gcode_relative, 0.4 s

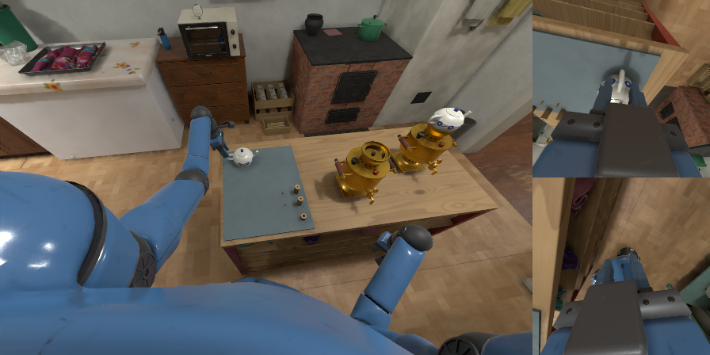R 385 -364 14, 7 -4 -100, -52 -85 -1, 32. L 662 366 90, 9 -24 -97, 93 38 -1, 32. Base. Head 14 56. Camera 100 18 792, 55 14 -83, 25 -97 0

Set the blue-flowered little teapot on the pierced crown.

T2 G91 G1 X4.7 Y-9.4 Z-37.4 A-0.4 B-0.6 C0.0 S32.7
